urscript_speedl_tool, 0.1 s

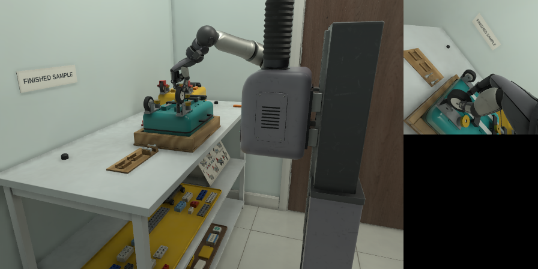R -80 169 1048, -1 100 1, -94 -1 35, 4, tips 14 27 104, 14 50 106, 5 38 53, -8 37 47. Base. Camera 1153, 0 31 95, 100 1 0

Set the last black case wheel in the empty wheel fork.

speedl(in_tool([0.009, 0.004, 0.026, 0.00, 0.00, 0.00]), a=5)
rq_move(255)
set_thumb([0.000, 0.000, 0.000])
set_index([0.000, 0.000, 0.000])
set_middle([0.000, 0.000, 0.000])
set_ring([0.000, 0.000, 0.000])
set_base([0.000, 0.000, 0.00])
